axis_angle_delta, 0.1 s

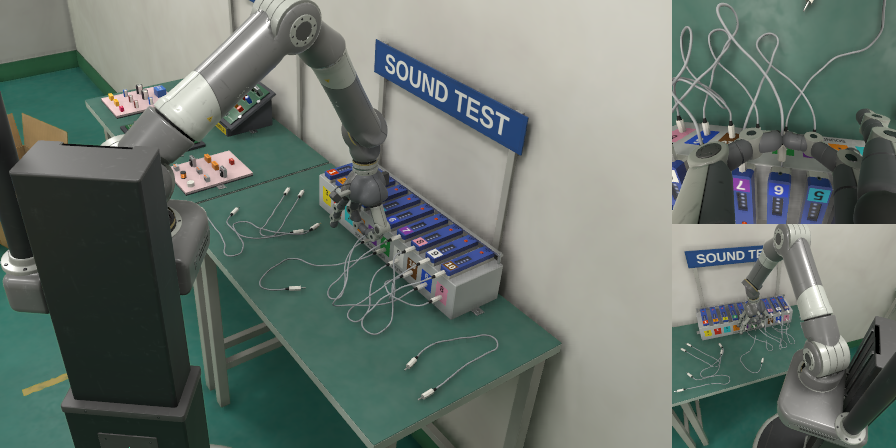R 446 -404 910, -6 -6 -100, 77 63 -9, 0, tips 0 -14 158, 30 101 173, 0 8 160, -30 100 174. Base. Camera -973 -443 1912, 82 7 -57, 9 -100 1

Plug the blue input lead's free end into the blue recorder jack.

position: 0.1 -0.2 0.1; gripper: 0.0; thumb: 0.0 0.3 -0.2; index: 0.0 0.0 0.0; middle: 0.0 -0.5 -0.3; ring: 0.0 0.0 0.0
base: 0.0 0.0 0.0
